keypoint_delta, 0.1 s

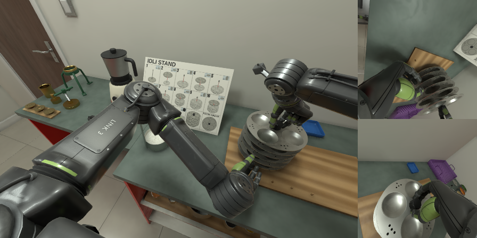R 336 359 357, 0 100 1, 96 0 28, 21, tips 14 26 124, 24 62 125, 5 62 125, -10 42 57, -22 41 52. L 228 428 259, 71 4 71, 3 -100 3, 13, tips 15 -33 124, 21 -61 125, 4 -61 125, -13 -61 121, -28 -63 110. Base. Camera 542, 0 69 73, 100 0 0

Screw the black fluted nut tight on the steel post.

R497501499515499514487499484t503520495i498488496m500488495r500501499l500500500 L500499500500505499500496500t500500500i500500500m500500500r500500500l500500500 B500500500
